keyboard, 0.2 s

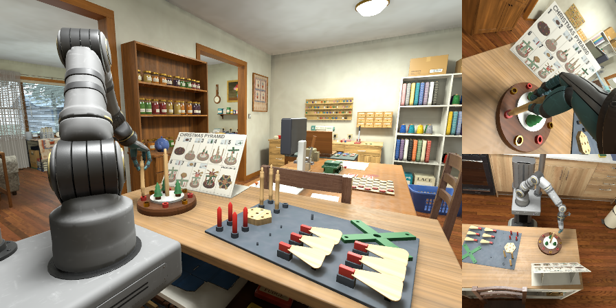R -345 193 888, 1 100 1, 56 -1 83, 7, tips 13 28 105, 20 45 106, 5 50 105. Base. Camera 1190, 0 16 99, 100 0 0

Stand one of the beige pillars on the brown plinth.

> f4 x7
